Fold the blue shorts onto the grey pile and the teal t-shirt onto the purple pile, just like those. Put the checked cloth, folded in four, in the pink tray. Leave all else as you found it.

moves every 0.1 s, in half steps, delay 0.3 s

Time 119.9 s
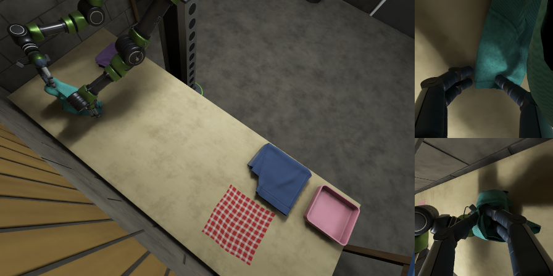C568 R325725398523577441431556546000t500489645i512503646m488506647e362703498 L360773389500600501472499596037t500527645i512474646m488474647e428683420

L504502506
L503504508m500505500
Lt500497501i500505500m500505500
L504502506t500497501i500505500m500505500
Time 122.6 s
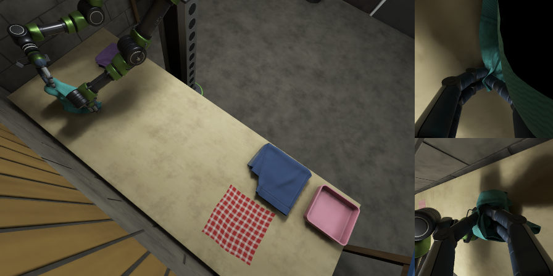C568 R324726398523577441431556546000t500489645i512503646m488506647e362703498 L359773392500600500472500596000t500510644i512498646m488498647e430686423

R500516509 L555444477484514510500
R501524512 L563450474482518509500
R501528512 L566458472481522507500
R501530512 L567460470481522507500
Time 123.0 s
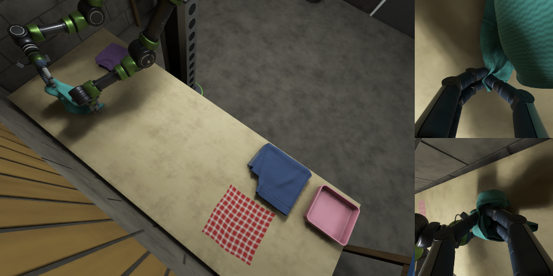C568 R324727398523577440430556545000t500489645i512503646m488506647e362703498 L365765388494599492477506597000t500510644i512498646m488498647e441697429

R499530511 L567460470481522507500
R501530512 L570460469480520506500
R501528512 L569462471478520505500
R502528514 L570464469476520504500
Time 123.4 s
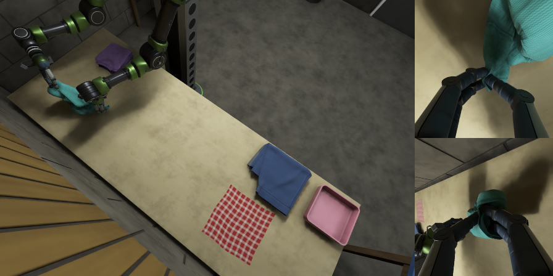C568 R324733400523577440431556545000t500489645i512503646m488506647e363704500 L377758383487597482489517598000t500510644i512498646m488498647e451704433

R500528513 L570468469474518503500
R501530516 L568470468472518502500
R500530513 L568470468471516504500
R502530514 L568470468471516504500
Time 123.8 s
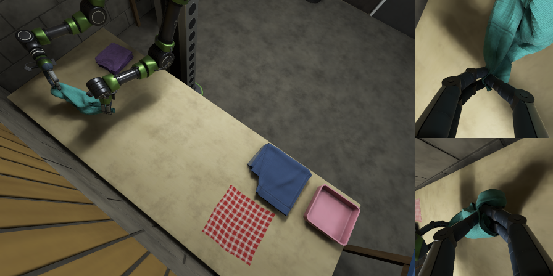C568 R324738402523577440430556545000t500489645i512503646m488506647e364705501 L389752377480594470500530595000t500510644i512498646m488498647e460708438

R500528513 L571470467470516503500
R502528514 L568470468470516503500
R500522513 L559474473474514503500
R501518512 L547480480481510502500
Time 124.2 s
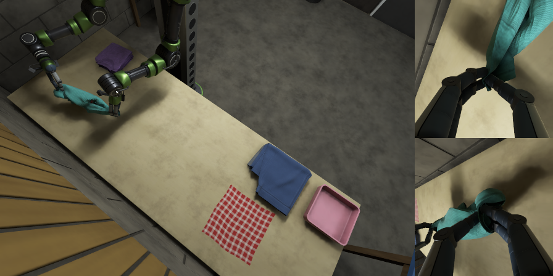C568 R324743404523577440430556545000t500489645i512503646m488506647e364705502 L399747371475588459508544589000t500510644i512498646m488498647e466710442

L530488488488506501500
hold
hold
hold
